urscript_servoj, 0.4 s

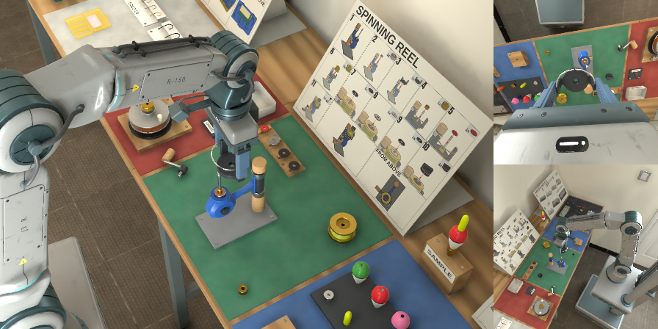R joints -8 8 10 106 -1 66 15, 466 129 256, 0 0 -100, -6 100 0, 73. Torso joints 487. Base. Camera 192 -583 1168, 25 58 -78, 92 -39 0
servoj([-0.1475, 0.1438, 0.1761, 1.8461, -0.0248, 1.1560, 0.2673])
rq_move(86)
set_torso([0.487])
set_base([0.000, 0.000, 0.0000])

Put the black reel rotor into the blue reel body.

servoj([-0.1945, 0.1540, 0.2118, 1.8905, -0.0316, 1.1054, 0.3005])
rq_move(109)
set_base([0.000, 0.000, -0.0004])
